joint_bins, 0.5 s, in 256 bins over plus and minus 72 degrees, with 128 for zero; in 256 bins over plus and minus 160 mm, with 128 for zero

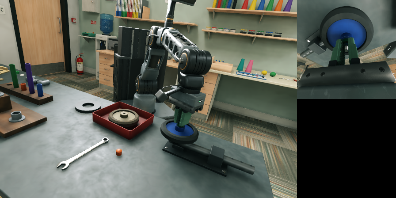R joints 11 22 81 0 76 -117, 540 -94 114, 0 0 -100, -96 -27 0, 12. Torso joints 286. Base. Camera 905 -419 366, -82 43 -38, 42 90 11

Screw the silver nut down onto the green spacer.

128 128 128 128 127 233 0 128 128 128 128
